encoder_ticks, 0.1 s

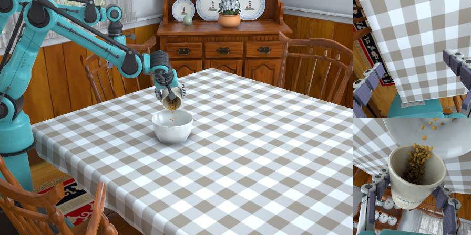R joints 39 30 123 41 80 -94, 597 -430 150, 54 39 -75, -72 67 -16, 74. L joints -27 32 102 0 90 27, 571 -100 187, 0 0 -100, 0 -100 0, 116. Torso joints 22. Camera -432 -1638 775, 60 69 -41, 75 -66 -3
2496,2390,3443,2513,2963,983,74,1739,2408,3213,2047,3071,2358,116,22

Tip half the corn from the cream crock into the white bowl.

2463,2377,3416,2431,2945,1012,65,1738,2408,3213,2047,3071,2358,116,22
